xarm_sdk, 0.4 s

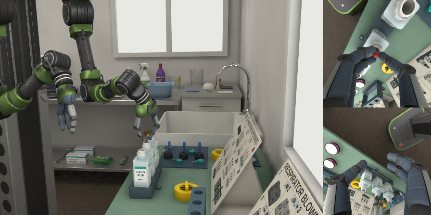R 391 -195 283, 0 0 -100, -91 42 0, 41, tips 0 -30 145, 12 29 147, -12 28 146. L 544 71 198, 0 0 -100, 62 78 0, 4, tips 0 11 145, 12 -12 147, -12 -8 146. Base. Camera 1266 -1051 592, -49 85 -20, 87 50 -2
right.set_servo_cartesian([391.0, -195.4, 282.6, -180.0, 0.1, -114.9])
right.set_gripper_position(280)
right.move_thumb(0.0, -30.0, 145.4)
right.move_index(11.5, 28.8, 146.7)
right.move_middle(-11.5, 28.4, 146.1)
left.set_servo_cartesian([543.9, 70.8, 197.5, -179.9, 0.1, 141.5])
left.set_gripper_position(27)
left.move_thumb(0.0, 11.0, 145.4)
left.move_index(11.5, -11.8, 146.6)
left.move_middle(-11.5, -8.5, 146.4)
base.move(0.0, 0.0, 0.0)

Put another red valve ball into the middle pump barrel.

right.set_servo_cartesian([391.3, -195.6, 282.5, -180.0, 0.1, -114.9])
right.set_gripper_position(279)
right.move_thumb(0.0, -29.7, 145.3)
right.move_index(11.5, 28.9, 146.7)
right.move_middle(-11.5, 28.6, 146.0)
left.set_servo_cartesian([543.9, 70.9, 195.6, -180.0, 0.0, 141.5])
left.set_gripper_position(0)
left.move_thumb(0.0, 9.9, 145.4)
left.move_index(11.5, -9.8, 145.6)
left.move_middle(-11.5, -6.9, 145.6)
base.move(0.1, -0.1, 0.0)
